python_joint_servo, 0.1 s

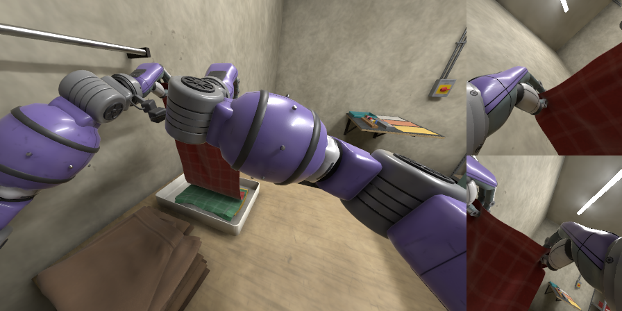R joints 123 3 -70 96 -8 -95 69, 630 84 404, 87 -8 -49, 49 -5 87, 0, tips 14 48 121, 25 50 125, 4 55 126, -12 47 122. L joints 99 50 -33 104 26 -46 40, 688 257 411, 87 -8 -49, -49 5 -87, 0, tips 14 -49 120, 22 -55 125, 4 -54 126, -13 -48 122. Torso joints 334. Base. Head 7 26. Camera 203 11 445, 89 11 -44, 12 -99 0
right.servo_j([2.143, 0.053, -1.215, 1.674, -0.138, -1.663, 1.203])
right.gripper.move(0.000)
right.move_thumb(0.014, 0.048, 0.121)
right.move_index(0.025, 0.050, 0.125)
right.move_middle(0.004, 0.055, 0.126)
right.move_ring(-0.012, 0.047, 0.122)
left.servo_j([1.724, 0.877, -0.571, 1.808, 0.449, -0.809, 0.692])
left.gripper.move(0.000)
left.move_thumb(0.014, -0.049, 0.120)
left.move_index(0.022, -0.055, 0.125)
left.move_middle(0.004, -0.054, 0.126)
left.move_ring(-0.013, -0.048, 0.122)
torso.move(0.334)
base.move(0.000, 0.000, 0.000)
head.move(0.119, 0.451)

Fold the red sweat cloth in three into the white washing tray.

right.servo_j([2.118, 0.052, -1.217, 1.715, -0.135, -1.696, 1.198])
right.move_thumb(0.019, 0.067, 0.110)
right.move_index(0.019, 0.035, 0.117)
right.move_middle(0.005, 0.043, 0.121)
left.servo_j([1.683, 0.913, -0.558, 1.862, 0.452, -0.837, 0.713])
left.move_thumb(0.018, -0.067, 0.111)
left.move_index(0.020, -0.038, 0.117)
left.move_middle(0.005, -0.044, 0.120)
